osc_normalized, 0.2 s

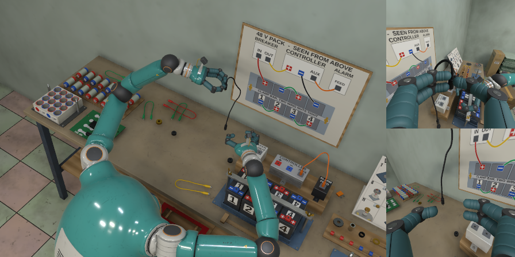R 594 -58 311, 55 80 -24, 82 -57 0, 42, tips 0 -30 130, 12 29 130, -12 29 131. L 580 39 524, 57 -79 -24, -81 -58 0, 4, tips 0 12 131, 12 -7 131, -12 -9 131. Base. Camera -398 -763 1603, 49 48 -73, 74 -67 5

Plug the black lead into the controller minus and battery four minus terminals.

[0.032, 0.198, -0.221, 0.046, -0.035, -0.039, 0.33, 0.000, 0.000, 0.000, 0.000, 0.000, 0.000, 0.000, 0.000, 0.000, 0.000, 0.000, 0.000, 0.000, 0.000, 0.000, 0.99, 0.000, 0.000, 0.000, 0.000, 0.000, 0.000, 0.000, 0.000, 0.000, 0.000, 0.000, 0.000]
